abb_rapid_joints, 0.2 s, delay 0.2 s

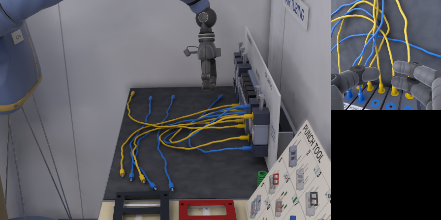R joints 117 4 -130 85 -74 24 79, 840 -55 138, 2 -32 -95, 13 94 -32, 20, tips 0 -22 159, 15 20 160, -15 21 160. Torso joints 649. Base. Camera 774 -1792 821, -5 91 -40, 100 4 -3
MoveAbsJ [117.1,4.0,-130.2,85.1,-74.2,24.1,79.3], vmax, fine, tool0;
g_MoveTo 20.4;
Set_thumb [0.0,-22.2,158.5];
Set_index [15.2,20.5,159.7];
Set_middle [-15.2,20.9,160.1];
Set_torso [648.6];
Set_base [0.0,0.0,0.0];

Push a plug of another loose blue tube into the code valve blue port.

MoveAbsJ [119.1,14.8,-129.4,93.2,-73.4,25.4,93.5], vmax, fine, tool0;
g_MoveTo 20.7;
Set_thumb [0.0,-23.0,158.3];
Set_index [15.2,20.3,159.8];
Set_middle [-15.2,20.7,160.2];
